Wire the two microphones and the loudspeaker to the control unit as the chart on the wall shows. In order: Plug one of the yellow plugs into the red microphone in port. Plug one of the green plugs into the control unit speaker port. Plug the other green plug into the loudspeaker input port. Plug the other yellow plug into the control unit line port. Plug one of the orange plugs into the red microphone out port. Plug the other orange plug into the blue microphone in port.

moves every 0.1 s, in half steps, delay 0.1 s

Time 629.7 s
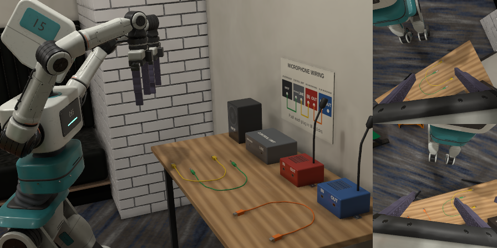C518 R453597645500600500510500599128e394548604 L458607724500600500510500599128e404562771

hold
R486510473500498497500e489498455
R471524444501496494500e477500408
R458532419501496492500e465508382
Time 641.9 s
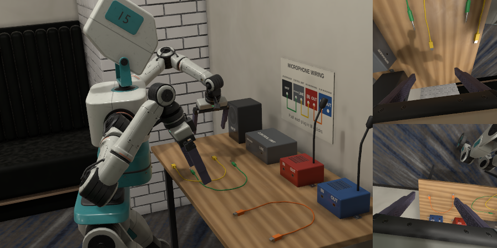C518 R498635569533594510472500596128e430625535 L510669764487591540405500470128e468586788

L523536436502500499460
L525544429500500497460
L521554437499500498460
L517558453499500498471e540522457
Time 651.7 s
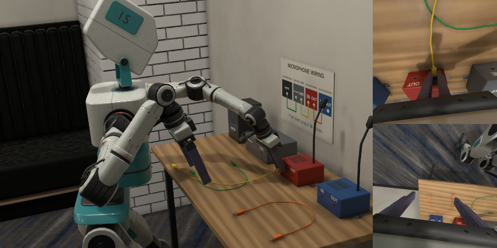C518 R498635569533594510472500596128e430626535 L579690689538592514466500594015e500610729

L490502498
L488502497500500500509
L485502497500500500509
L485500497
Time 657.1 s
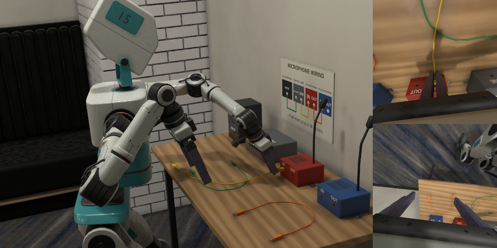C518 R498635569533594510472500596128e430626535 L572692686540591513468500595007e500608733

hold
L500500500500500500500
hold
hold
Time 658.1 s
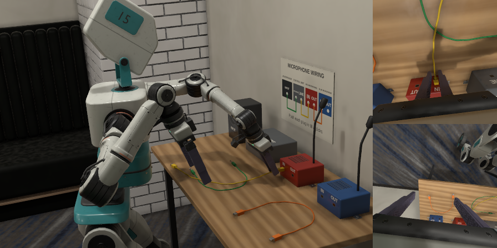C518 R498635569533594510472500596128e430626535 L572692686541590513468501595033e500608733

hold
L497498500
L482478497500498500500
L464454493500496500500
L450444502500482500500
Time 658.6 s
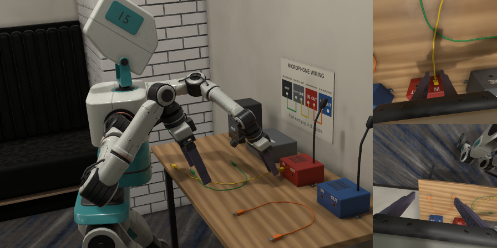C518 R498635569533594510472500596128e430626535 L570691686541590513468501595033e500606734

L444450519500464503500
L448470537500450503500
L458490549501442502500
L463502553501440502500
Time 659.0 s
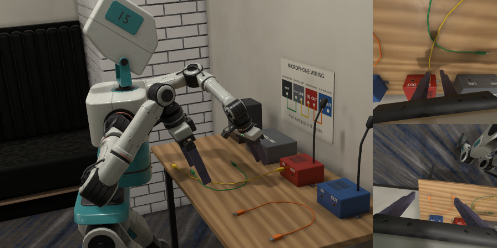C518 R498635569533594510472500596128e430626535 L558680691535591524442501581033e498597737

L464502552500440500500
L463500553500440500500
L463500553501440502503
L466502553501440502500
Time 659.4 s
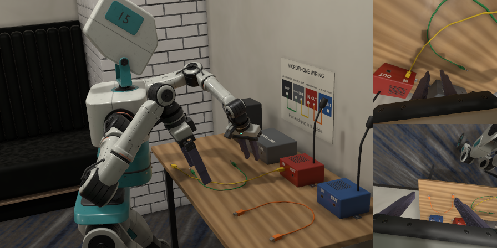C518 R498635569533594510472500596128e430626535 L551681701523591535415501552033e498597738

L464502552500440500500
L463500553500440500500
L462502551501442502500
L466512550501446502500
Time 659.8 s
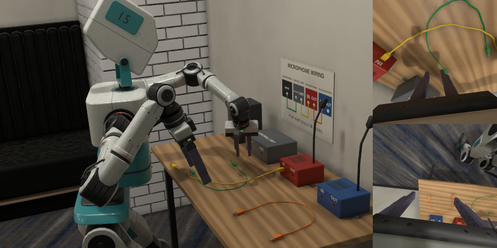C518 R498635569533594510472500596128e430626535 L543681712505591542400501510036e498598743

L471522547500454500500
L479532537500468500500
L486538527500484500500e500512513
L493530513500494500500
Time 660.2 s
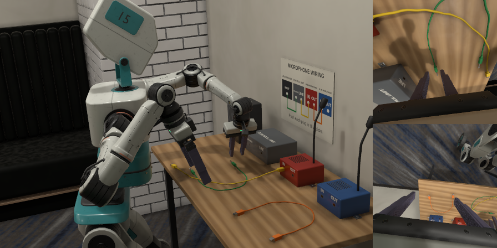C518 R498635569533594510472500596128e430626535 L537685722490591541403500476036e497601749

L498512504
hold
L501500502
hold
hold
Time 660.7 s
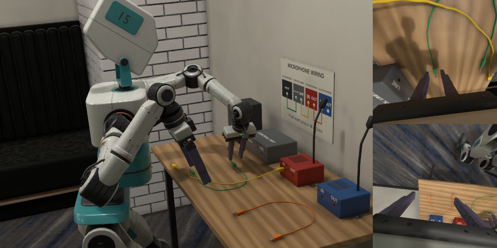C518 R498635569533594510472500596128e430626535 L536689724489591541404500473036e497602750

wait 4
L503500500
hold
L500500500
hold
L498508504500498500491
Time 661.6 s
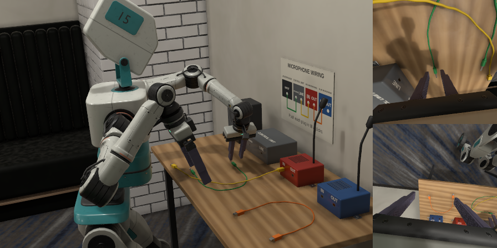C518 R498635569533594510472500596128e430626535 L536689724489591541404500473036e497602750

L497530512500496500500
L496546521500494500490
L495546519
L494532515500498500500
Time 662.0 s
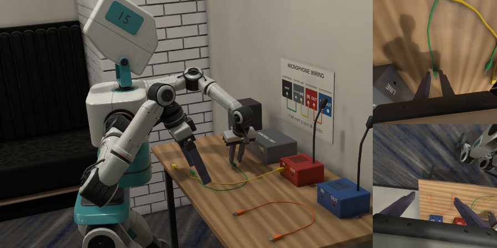C518 R498635569533594510472500596128e430626535 L535697728487591540405500470026e497606751

L496516508
L500506503
hold
hold
L500500500500500500473
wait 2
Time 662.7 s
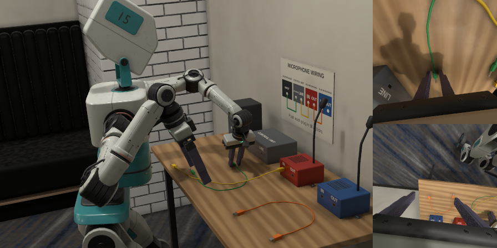C518 R498635569533594510472500596128e430626535 L535699729487591540405500470026e497607752

hold
hold
hold
hold
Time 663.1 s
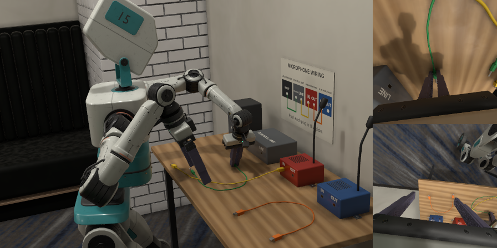C518 R498635569533594510472500596128e430626535 L535699729487591540405500470012e497607752

hold
L499472506500510500500
L499448511500520500500
L498450520500532500500
L498470527501542502500
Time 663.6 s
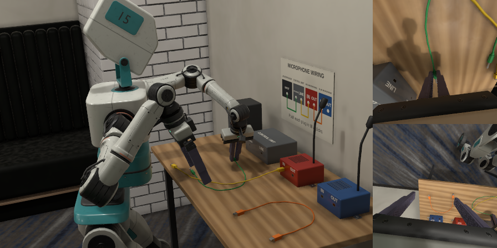C518 R498635569533594510472500596128e430626535 L535691731494591542401501484012e495601757

L499486531501548502500
L498496532501548502500
L497500531500548500500
L497498531500550500500
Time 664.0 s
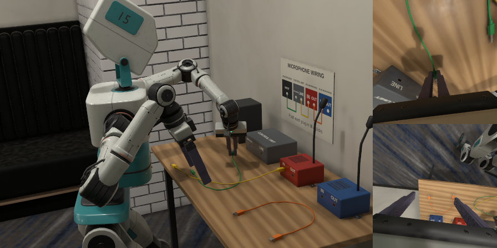C518 R498635569533594510472500596128e430626535 L534689738509590542402500520012e490597766

L498500532500550500500
L499500531500548500500
L497500531501548502500e462486548
L497498531501548502500e458488549
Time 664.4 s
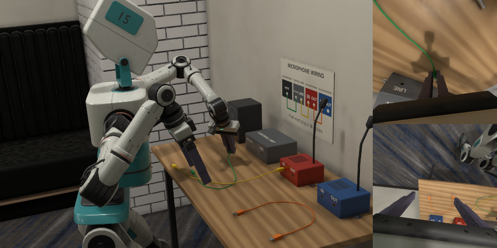C518 R498635569533594510472500596128e430626535 L534689745524590536417500555012e482594778

L497500531500550500500e448512562
L499500531500550500500e441522568
L501500533500548500500e438522563
L508500532500548500500e438526554
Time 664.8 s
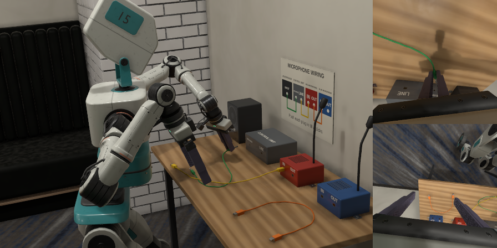C518 R498635569533594510472500596128e430625535 L534689752535590524443500582012e470598791

L520504535500544500500e447526543
L532508536500536500500
L535508528502522499500
L532508518502510499500
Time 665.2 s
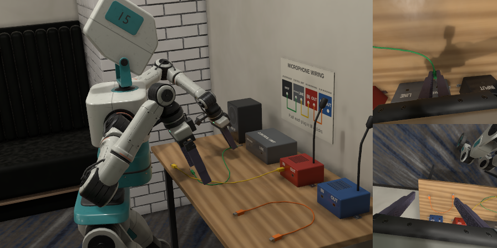C518 R498635569533594510472500596128e430626535 L539690759541590514466500594012e462602798

L522504508500504500500
L510500502500502500500
L503500500
hold
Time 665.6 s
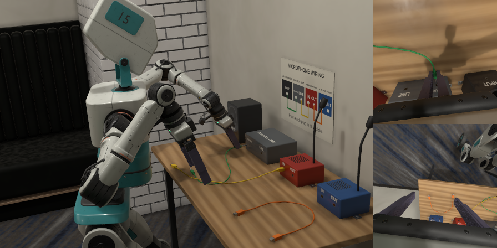C518 R498635569533594510472500596128e430626535 L542691760541590514468500595012e463602797

hold
hold
L498500501
L497500503500500503500
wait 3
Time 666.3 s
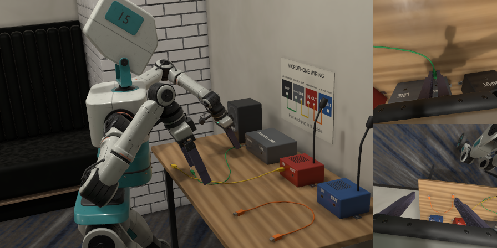C518 R498635569533594510472500596128e430626535 L542691760540591513468500595012e463602797

L509500498
L516500497499498498500
L517500499
L512500503
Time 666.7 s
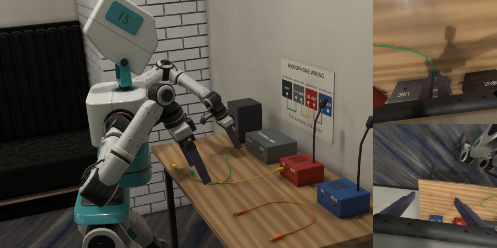C518 R498635569533594510472500596128e430626535 L544691760540591513467501594012e464602796

L511500504
L511500504
L507500502
L503500500
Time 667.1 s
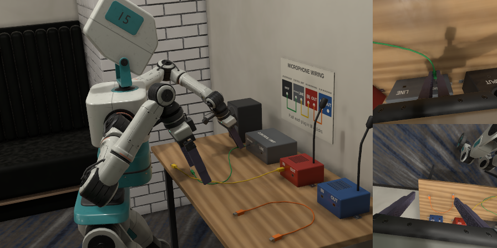C518 R498635569533594510472500596128e430626535 L547691761540591513467501594012e465602796

hold
hold
L508500504
L517500505
L521500507
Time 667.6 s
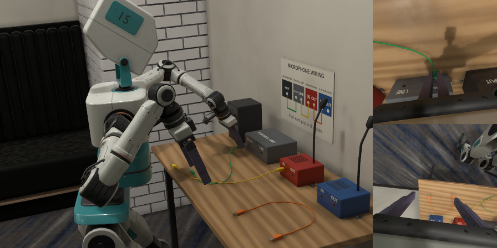C518 R498635569533594510472500596128e430626535 L548691761540591513467501595012e466602795

L525498508
L529498510502500496500
L529498510
L533498512502500493500
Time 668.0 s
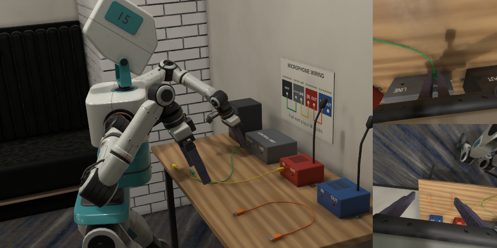C518 R498635569533594510472500596128e430626535 L550691762539591513467500594012e467602794

L534498514
hold
hold
hold
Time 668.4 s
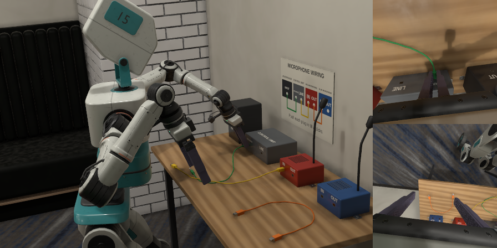C518 R497635569533594510472500596128e430626535 L552691763539591513467500595012e468603793

hold
L523498510502500493500
L527498512502500490500
hold
hold
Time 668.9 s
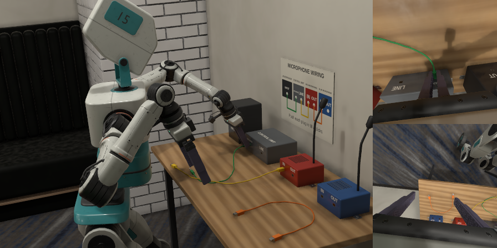C518 R497635569533594510472500596128e430626535 L553691763540591513468500595012e468603793

hold
L512498506500500497500
L503498500
L496498498500498500500
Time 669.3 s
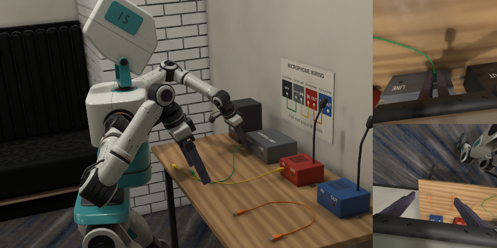C518 R498635569533594510472500596128e430626535 L553691763540591513468500595012e468603793

L495498497
L492500496
hold
hold
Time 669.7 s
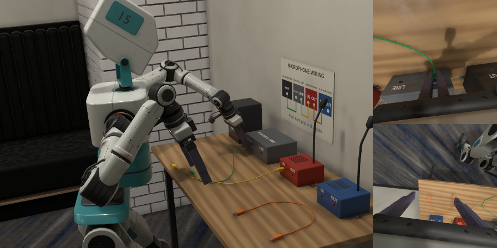C518 R498635569533594510472500596128e430626535 L553691763541590514467500594012e468603794

L499498498500500500500
hold
hold
hold
L500500500
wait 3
L500500500500500500522
hold
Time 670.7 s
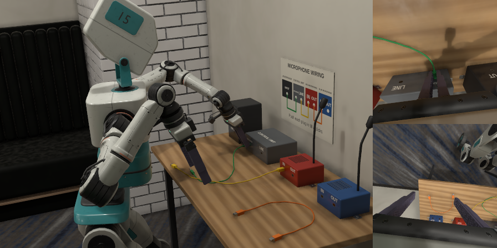C518 R498635569533594510472500596128e430626535 L553691763541590514467500594012e468603793

hold
hold
hold
hold
L493494498
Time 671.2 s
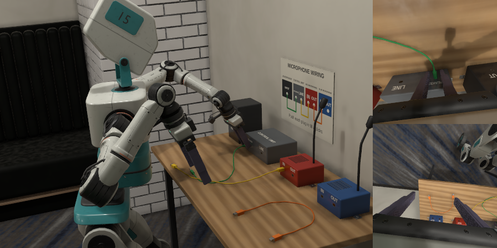C518 R498635569533594510472500596128e430626535 L553691763541590514467500595034e468603793

L474472490498498501500
L455452479498494501500
L437446463500480500500
L425456448501464502500
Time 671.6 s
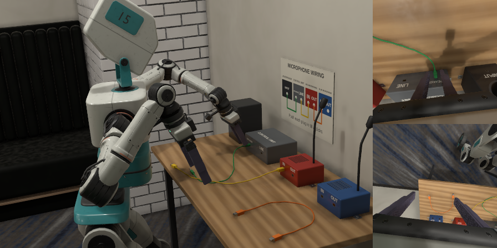C518 R498635569533594510472500596128e430626535 L546684760540591515464501593034e464599796

L423476436500452503500
L425494429500444503500e555476451
L424504428501440502500e567478436
L424504428500438500500
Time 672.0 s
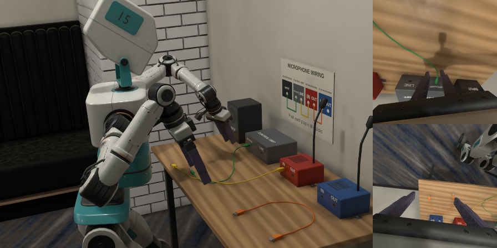C518 R498635569533594509472500596128e430626535 L530680746531591528432500574034e474594786

L427504428500438500500
L427504428498438501500
L427502428498438501500
L425502429500440500500
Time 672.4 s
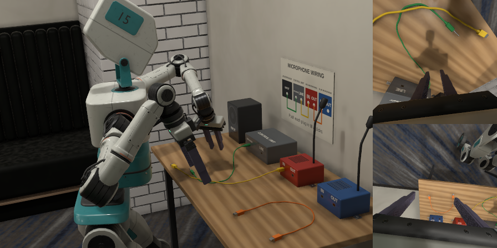C518 R498635569533594509472500596128e430626535 L515680732518591538409500541034e484594774

L425504429500440500500e538504429
L428506432498440501500
L434514440498446501500
L444526453500454500500
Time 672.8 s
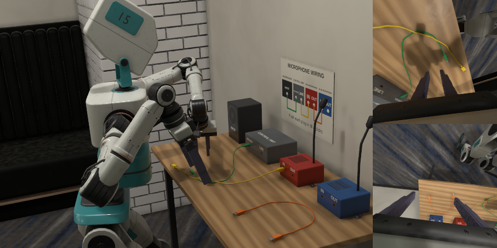C518 R498635569533594509472500596128e430626535 L497681715497591542400500492034e494596756

L463536476500470500500
L479538496497486500500
L491526502497494500500
L497510503
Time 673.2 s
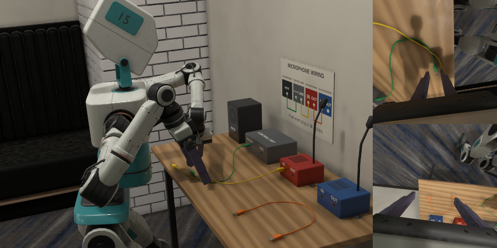C518 R498635569533594510472500596128e430626535 L490688710489591541404500473034e496600753

L500504500
hold
hold
L501502502500500500490
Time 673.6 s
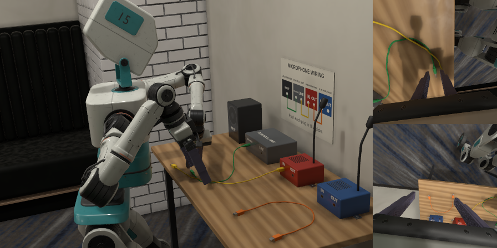C518 R498635569533594510472500596128e430626535 L490689711489591540404500472034e496601754

L498520510
L497540518500502500488
L495542519
L496530514
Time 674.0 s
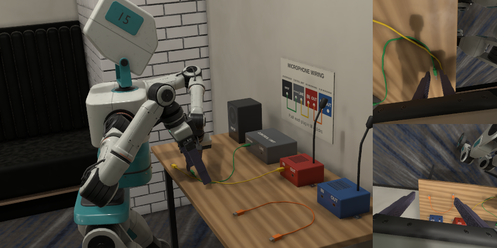C518 R498635569533594510472500596128e430626535 L489695713489591541404500473022e496604755

L498518507
L500508503
L501502502
L504500502
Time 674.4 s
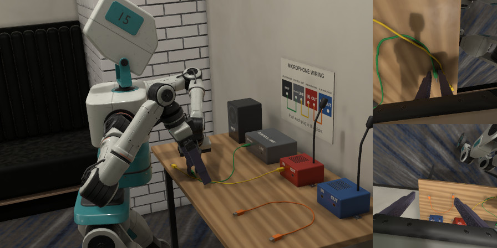C518 R498635569533594510472500596128e430626535 L489698715489591541404500473022e496606756

hold
L503500500
L503502500
L503504500
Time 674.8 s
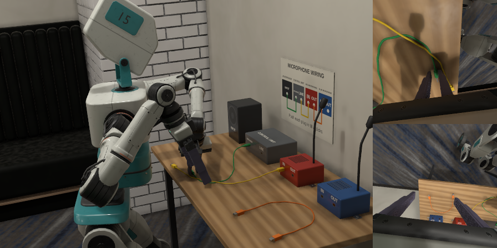C518 R498635569533594510472500596128e430626535 L490698715489591541404500473022e496606756

L500506500
L500504500
L500502500
L500500500500500500478
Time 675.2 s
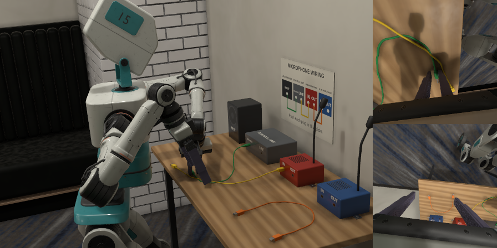C518 R498635569533594510472500596128e430626535 L490699715489591541404500473022e496607756

hold
hold
hold
hold
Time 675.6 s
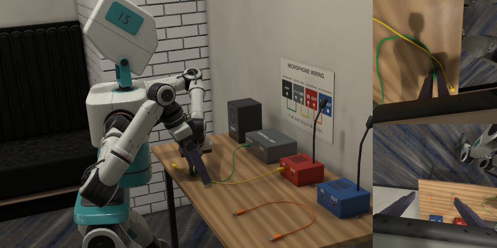C518 R498635569533594510472500596128e430626535 L490699715489591541404500473012e496607756

hold
L502486524500508500500
L503472552500516500500
L504472576500524500500
L505478593501530502500e454466580
